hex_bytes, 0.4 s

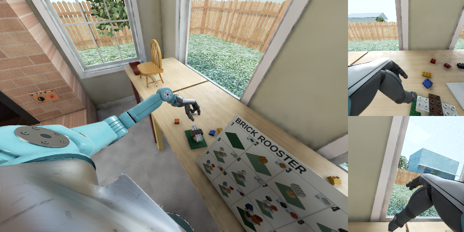R 600 271 76, 41 71 58, 87 -50 1, 96, tips 15 -12 123, 21 106 124, 4 106 125. L 124 476 458, 48 77 -42, -66 1 -75, 29, tips 15 -16 124, 15 -77 125, 7 -44 74. Base. Head 36 46. Camera 584, 0 72 69, 100 0 0

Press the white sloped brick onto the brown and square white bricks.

8008008008008008000008008008008008008008008008007A4713780A1F7F8565B35800800800800800800800800800800800800800800
